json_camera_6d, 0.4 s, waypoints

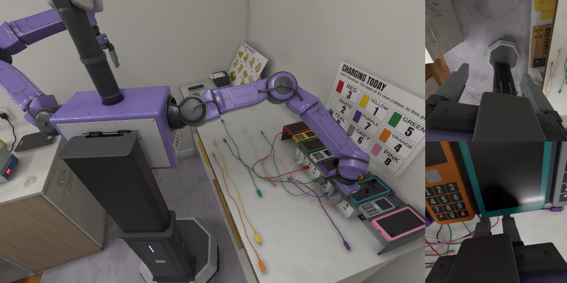R 475 219 817, 9 73 67, 30 62 -72, 24. L -476 -340 934, 8 73 67, 100 -5 -7, 94. Base. Camera 828, -9 -73 -67
{"right": {"position": [0.475, 0.219, 0.817], "rotation": [0.949, -0.270, 0.164, 0.302, 0.623, -0.721], "gripper": 0.024}, "left": {"position": [-0.476, -0.340, 0.934], "rotation": [0.019, -0.678, 0.734, 0.996, -0.049, -0.071], "gripper": 0.094}, "base": [0.000, 0.000, 0.000]}

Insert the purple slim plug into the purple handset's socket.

{"right": {"position": [0.417, 0.159, 0.771], "rotation": [0.991, -0.134, 0.024, 0.107, 0.664, -0.740], "gripper": 0.036}, "left": {"position": [-0.477, -0.340, 0.934], "rotation": [0.019, -0.678, 0.735, 0.996, -0.050, -0.072], "gripper": 0.094}, "base": [0.000, 0.000, 0.000]}
